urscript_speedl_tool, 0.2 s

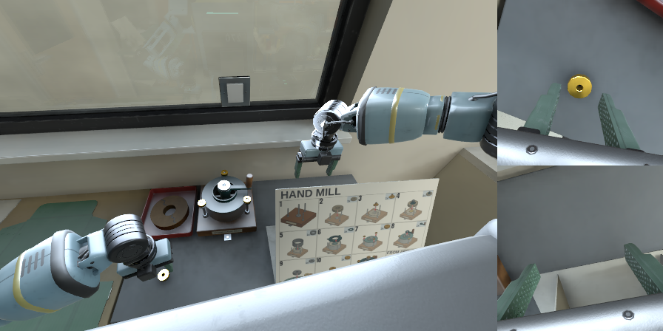R 215 474 441, 1 100 -1, 100 -1 10, 98. L -247 589 176, 0 100 0, 94 0 35, 45. Base. Head -12 45. Camera 1437, 0 71 71, 100 0 0

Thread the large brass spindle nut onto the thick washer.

speedl(in_tool([0.000, 0.000, 0.000, 0.00, 0.00, 0.00]), a=5) # right
rq_move(27) # right
speedl(in_tool([-0.003, -0.001, 0.065, 0.00, 0.00, 0.00]), a=5) # left
rq_move(151) # left
set_base([0.000, 0.000, 0.00])
set_head([0.00, 0.00])
